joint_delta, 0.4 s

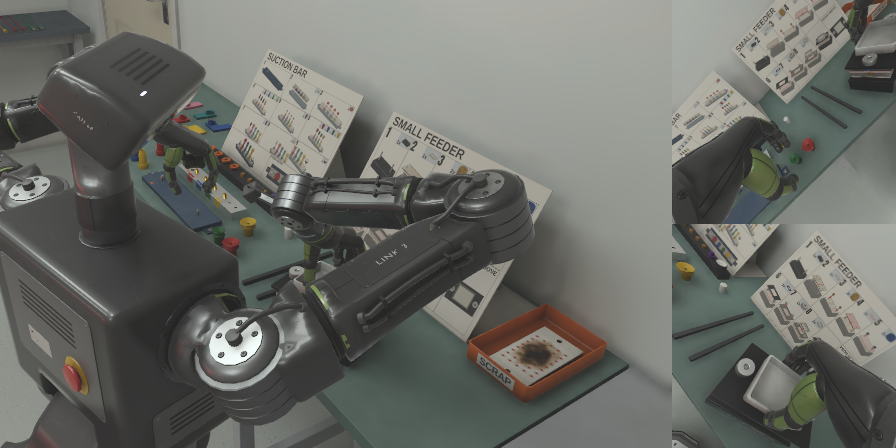R joints 113 22 -105 127 66 -78 103, 393 -10 916, 1 1 -100, 99 12 1, 71, tips 14 1 124, 20 87 126, 4 87 125, -12 87 122, -28 85 109. L joints 102 91 -83 126 94 -69 11, 379 331 965, 0 0 -100, -90 43 0, 40, tips 15 -19 124, 24 -74 125, 7 -74 125, -10 -40 66, -21 -39 60. Torso joints 319. Base. Camera -315 -624 1563, 66 56 -50, 67 -74 5

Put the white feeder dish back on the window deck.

R499514498503495504490485t500517500i500490500m500497500r500497500 L500499500500499500501499t500500500i500500500m500500500r500500500l500500500 B500500500
